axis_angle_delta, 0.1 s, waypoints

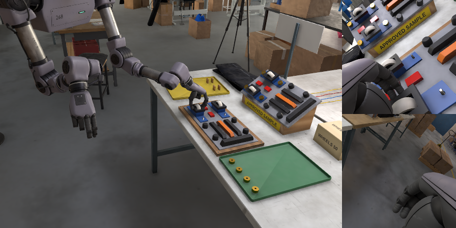R 444 -300 214, 0 0 -100, 79 -61 0, 29, tips 15 25 124, 22 69 125, 5 69 125, -11 40 66, -27 38 60. L 560 310 65, 1 -1 -100, -62 -79 0, 46, tips 15 -16 124, 23 -77 125, 5 -77 125, -12 -42 56, -28 -40 51. Base. Camera 1100 -874 773, -44 74 -50, 86 52 2

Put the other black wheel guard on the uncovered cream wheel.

right position: 0.0 0.0 0.1; gripper: 2.9; thumb: 0.0 0.0 0.0; index: 0.0 0.0 0.0; middle: 0.0 -0.1 0.0; ring: 0.0 0.0 -0.1; little: 0.0 0.0 -0.1
left position: 0.0 0.1 -0.1; rotation: -0.16 -0.99 -0.03 0.2; gripper: 3.1; thumb: 0.2 -2.1 -0.4; index: -0.1 1.0 -0.2; middle: 0.0 1.1 -0.3; ring: 0.0 0.0 0.0; little: 0.0 0.0 0.0
base: 0.0 0.0 0.0
